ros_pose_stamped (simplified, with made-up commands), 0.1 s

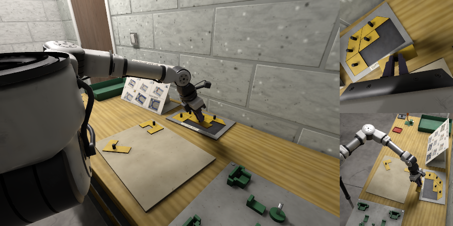R 813 191 94, 42 -15 -90, -33 -95 1, 12. Base. Camera 251 -205 472, 61 64 -46, 71 -70 -3
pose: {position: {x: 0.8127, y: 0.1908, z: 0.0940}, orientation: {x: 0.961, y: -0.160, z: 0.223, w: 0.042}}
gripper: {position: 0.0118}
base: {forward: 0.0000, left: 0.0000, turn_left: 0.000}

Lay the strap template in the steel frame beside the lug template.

pose: {position: {x: 0.8663, y: 0.2128, z: 0.0890}, orientation: {x: 0.967, y: -0.114, z: 0.227, w: 0.031}}
gripper: {position: 0.0000}
